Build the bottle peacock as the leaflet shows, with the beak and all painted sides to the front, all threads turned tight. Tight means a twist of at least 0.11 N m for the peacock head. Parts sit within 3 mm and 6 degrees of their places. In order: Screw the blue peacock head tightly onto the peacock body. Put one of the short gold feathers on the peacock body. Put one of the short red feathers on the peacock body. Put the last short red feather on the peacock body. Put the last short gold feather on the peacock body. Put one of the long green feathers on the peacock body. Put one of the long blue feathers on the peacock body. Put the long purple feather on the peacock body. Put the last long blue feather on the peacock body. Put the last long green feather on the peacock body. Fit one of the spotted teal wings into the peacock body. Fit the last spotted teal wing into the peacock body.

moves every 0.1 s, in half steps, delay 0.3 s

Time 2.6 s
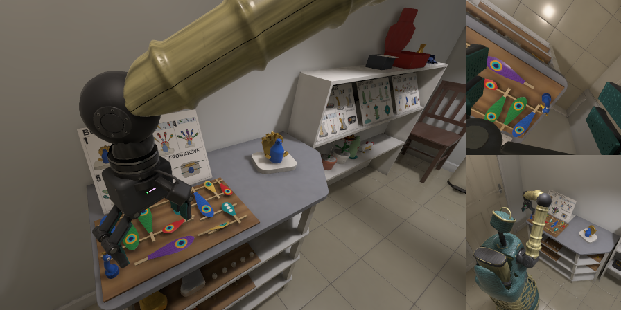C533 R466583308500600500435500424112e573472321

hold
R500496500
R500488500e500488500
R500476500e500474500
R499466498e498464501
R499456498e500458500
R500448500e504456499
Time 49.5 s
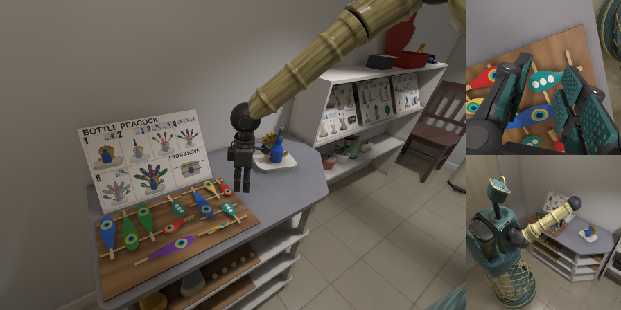C533 R509619383502600496496496400036e593477375

R481544468499478502500
R493532487499488502500
R499516498
hold
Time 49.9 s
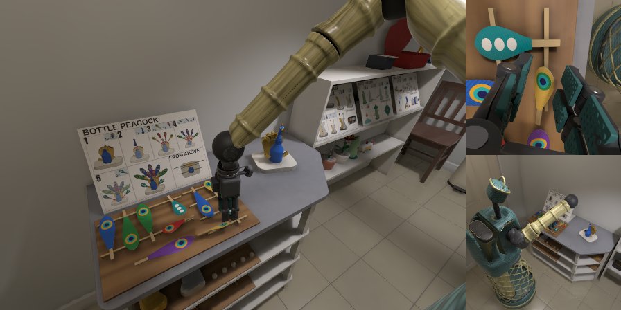C533 R499632366503600495528495404036e577484377

R500500500500500500500
hold
R498502499
R493510496501500502500
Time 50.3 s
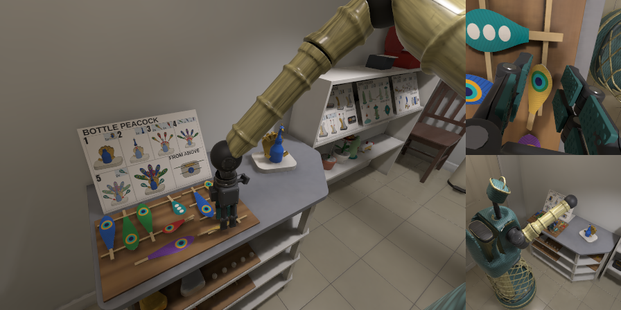C533 R498636364502600495534494406036e574487377

R486520495501500504500
R489524497
R496520499
R500514500
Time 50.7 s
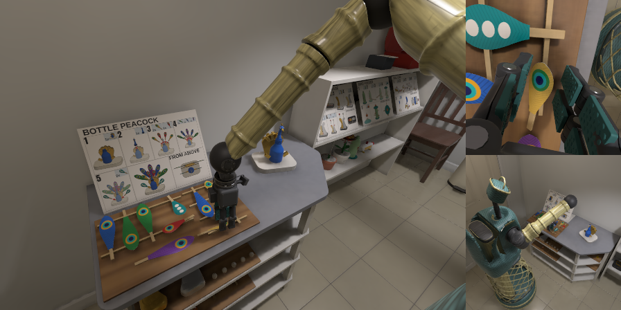C533 R497638363501600495534495406036e573488377

R502508499e499508502
R500504500e501504502
R500502500e498502501
R500502500502500499486e498502501
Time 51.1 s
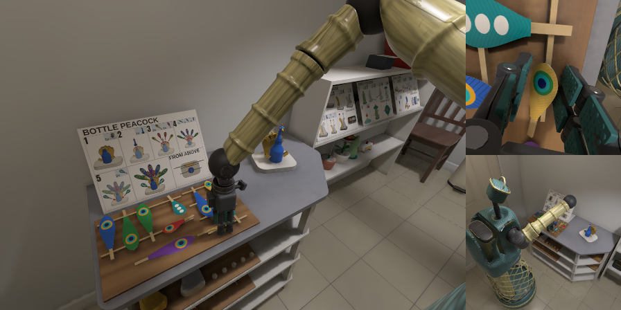C533 R496642363500600495534495406036e570490378

Re498502501
hold
hold
hold
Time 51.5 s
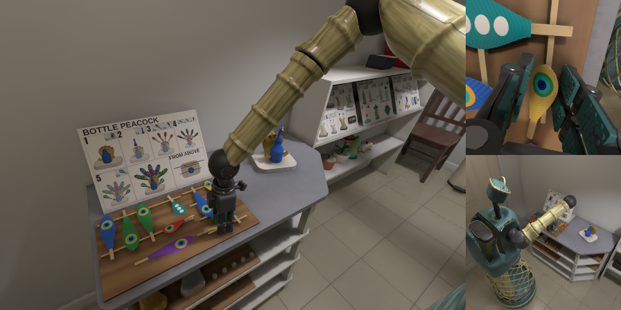C533 R496642363501600496534496406030e570491378

hold
R499500498498500501490e488490493
Re465472478
Re448460468
R499502498e440458462
Re440460460
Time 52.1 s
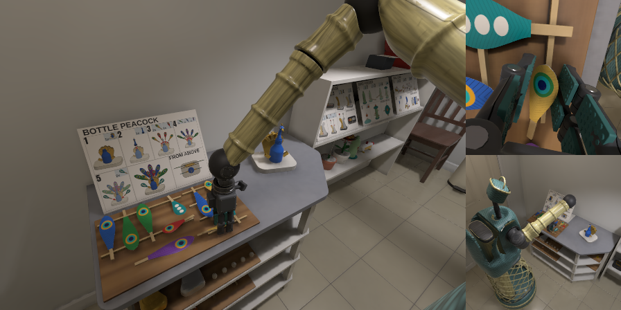C533 R496642363500600495534495406029e569490377

Re447468462
Re449472464
Re451476465
Re454480467
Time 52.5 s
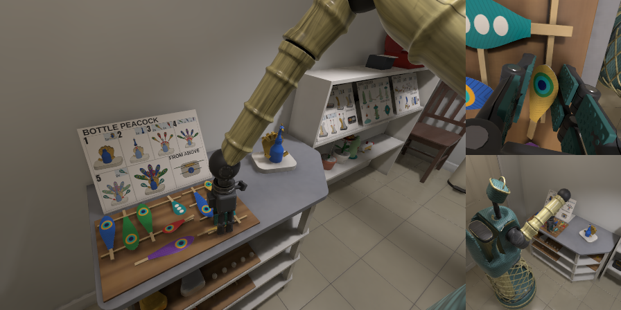C533 R496642363500600495534496406029e557481370

Re458482468
Re461486471
Re461488471
Re464490472
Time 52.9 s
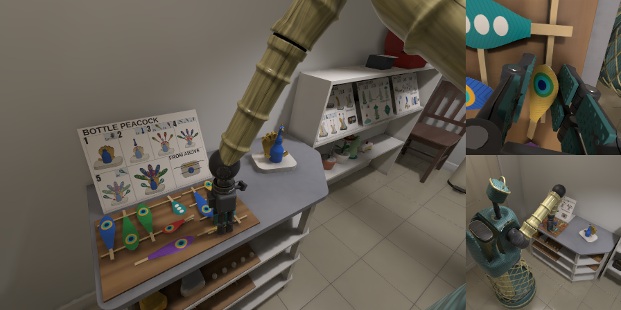C533 R496642363500600495534496406029e547476362

Re469492475
R500494500
R500482500
R500464500
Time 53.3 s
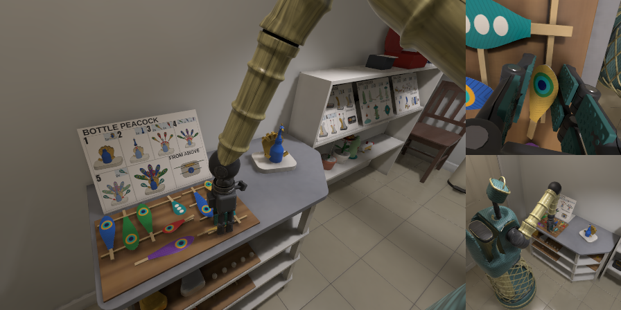C533 R496642363500600496534496406029e539473356

R500448500502498501500
R516434504507490513500
R543424513517478526500
R571428527524470535500
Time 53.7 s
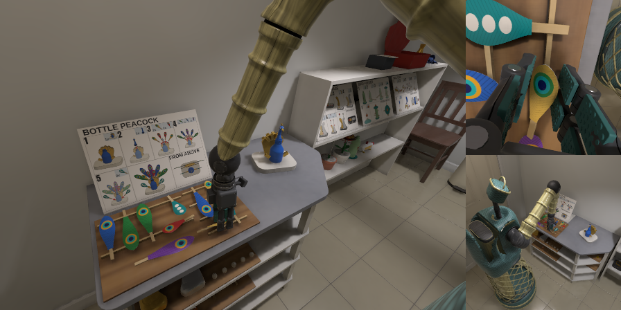C533 R496637363500600496534496406029e539469353

R592446535526470536500
R598464549530470534500e530458471
R595472562533472531500
R590474573534474528500
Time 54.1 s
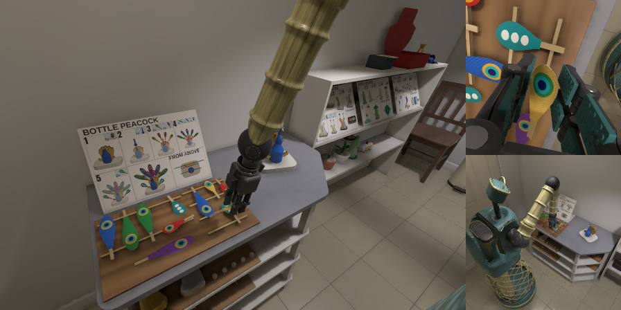C533 R507622368479597508549518415029e551453346

R586474581538474525500
R581476588540476525500e546520542
R577476593541478522500e564526553
R575476594543480520500e568532554
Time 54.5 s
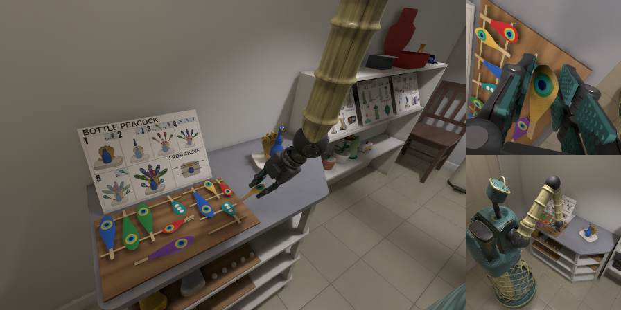C533 R528615382454585524558549435029e558447344

R573476596546482519500e573540555
R569478597546486519500e576544552
R568478600548490516500e578548552
R567478602549492514500
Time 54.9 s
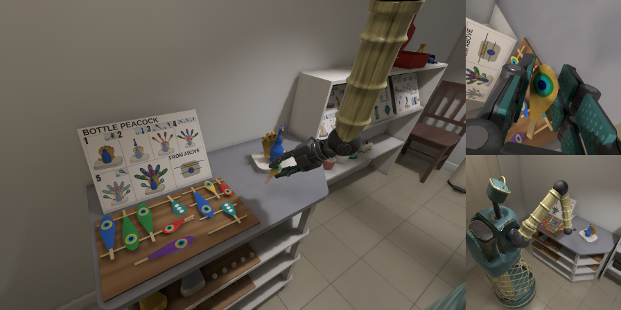C533 R545609402436566538556575465029e572452354

R563478605551494513500
R559478606551496513500
R558480611553500513500
R555480612553504511500e569572542
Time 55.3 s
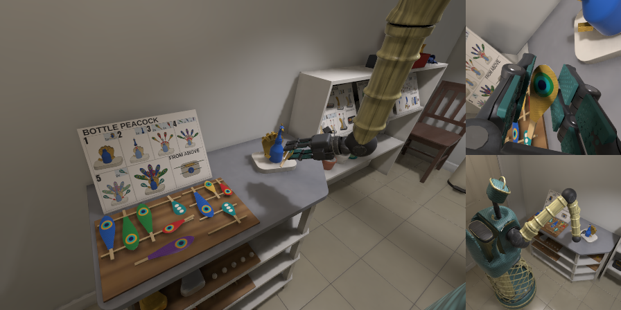C533 R560603424425542552548587499029e588461365

R546480612553508511500
R543480615554512510500
R539484616554514510500
R529492608548516510500
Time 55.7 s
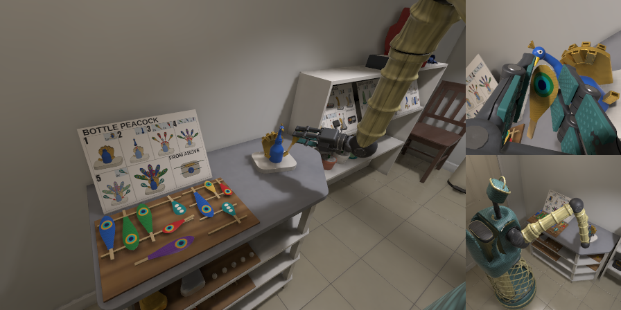C533 R573598448423512562541585534029e603475374

R518502590539518508500
R502510562531514506500
R484516527520510505500e502552514
R483516507
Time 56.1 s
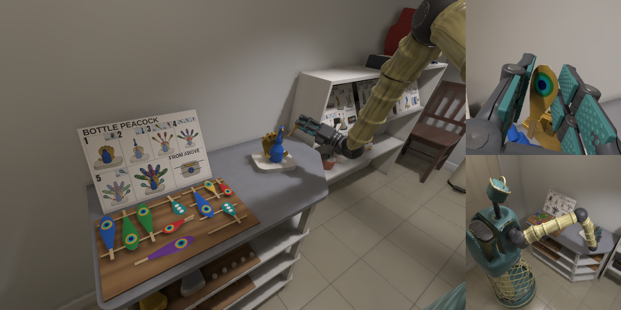C533 R580596471429482568539569560029e611494382

R490508501
R496502499500500500500
hold
hold
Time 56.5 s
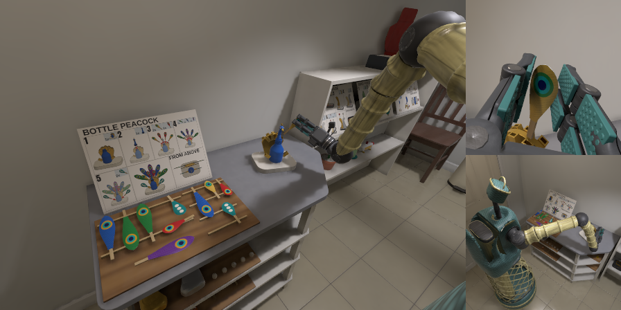C533 R579599477434471569541563566029e612506385

hold
R498498499
R496498499
hold
R498498501
hold
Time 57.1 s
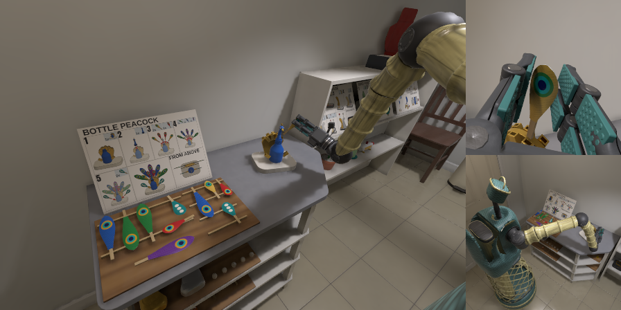C533 R579599477434471569541563566029e612507386

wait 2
R499502496502502499500
R498506492
R496506493500502500500
R495506495
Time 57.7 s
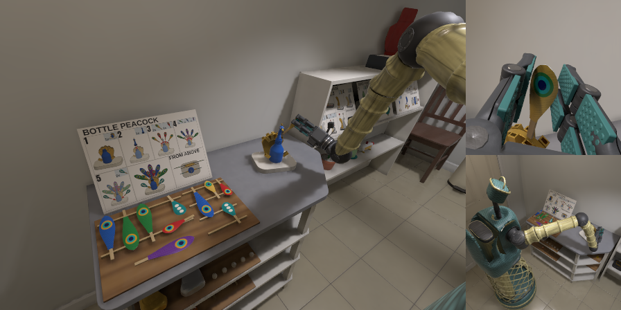C533 R578599477434471569541563566029e612507386

R493506496
R491506496
R491506498
R493508498
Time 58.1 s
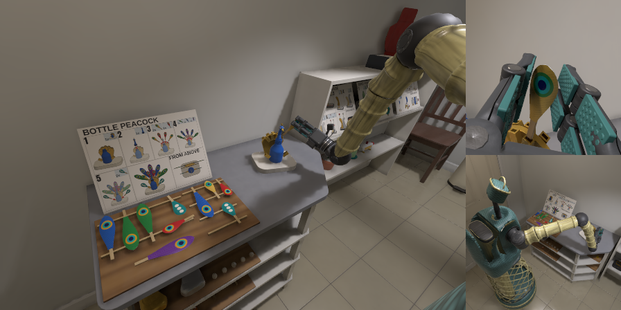C533 R578600476435471570542563566029e611508386

R493508496
R491508496
R491506496
R491506496
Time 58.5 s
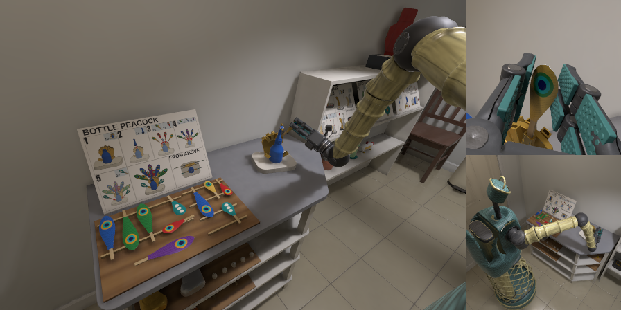C533 R576602476435471570542562566029e610509386

R491506496
R491506498
R493506498
R495504497
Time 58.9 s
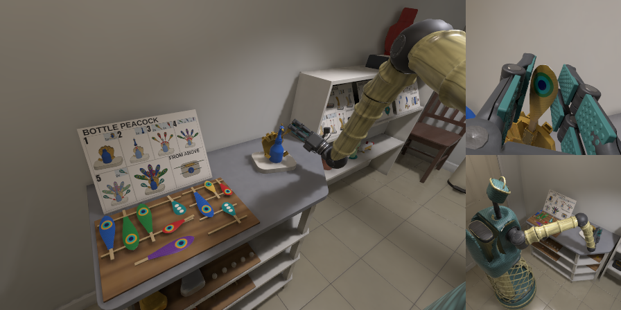C533 R574604475435471570542563566029e609510387

R495504497
R495504497
R499498498
R500498500
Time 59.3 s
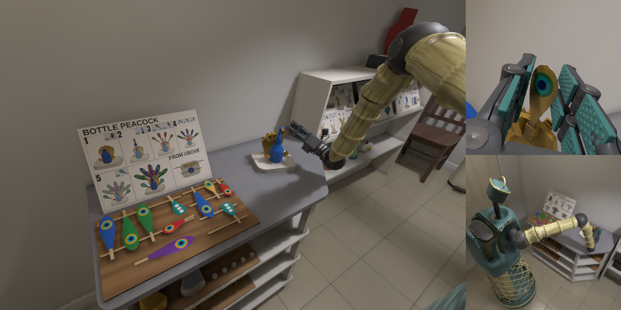C533 R573606475435471570542562566029e608512387

hold
hold
hold
hold
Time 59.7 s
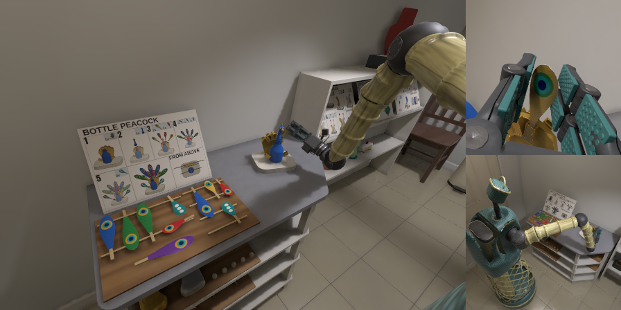C533 R573606475435471570542563566029e608512387

R498500499500500500513
hold
hold
hold
R503498497
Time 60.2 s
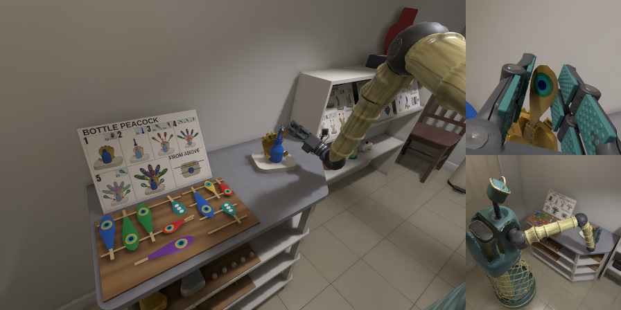C533 R573606475434471570542563566032e608512387

R521498484496500501500
R534498466491500505500
R521492440475498515500
R493488421456498528500
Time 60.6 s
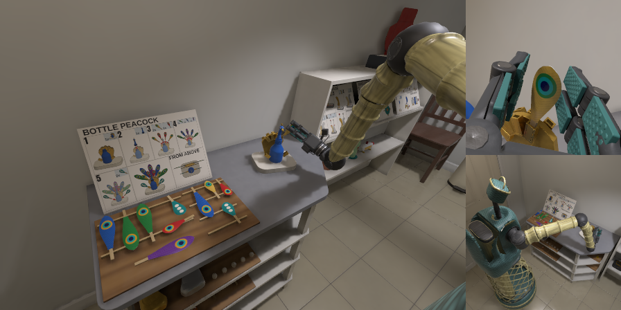C533 R573606475435471570542563566042e608512387

R458484420447500533500e533428475
R430482425445502535500e526434474
R420486432445504535500e516440475
R419490437447508535500e513450478
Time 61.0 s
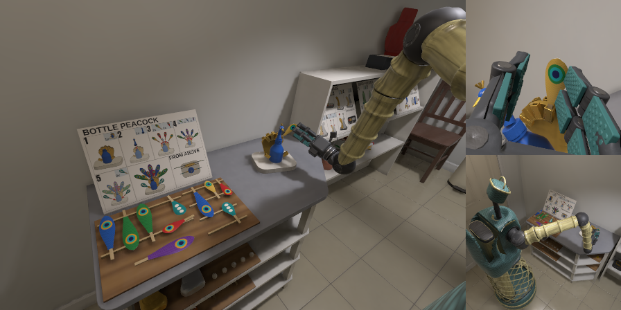C533 R577605463437478575534579552042e614502384

R417492437447510535500e516460481
R419496437447512535500e512468484
R419498437447516535500e507476488
R421500438449520534500e504484491
